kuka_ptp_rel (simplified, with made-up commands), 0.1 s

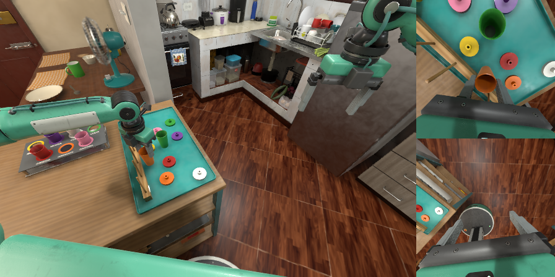R joints 114 51 -91 108 -70 102 -121, 522 -248 325, 0 0 -100, 0 -100 0, 110. L joints 88 62 -95 119 86 -85 40, 496 299 89, 0 1 -100, -29 -96 -1, 46. Torso joints 565. Base. Camera 135 11 576, 68 9 -72, 13 -99 0

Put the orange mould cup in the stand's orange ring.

R: PTP_REL {A1 0.03, A2 -0.05, A3 0.01, A4 -0.06, A5 0.03, A6 0.04, A7 -0.01}
L: PTP_REL {A1 1.71, A2 0.06, A3 1.62, A4 0.09, A5 2.22, A6 -2.35, A7 -0.06}
L: GRIP(36.1)
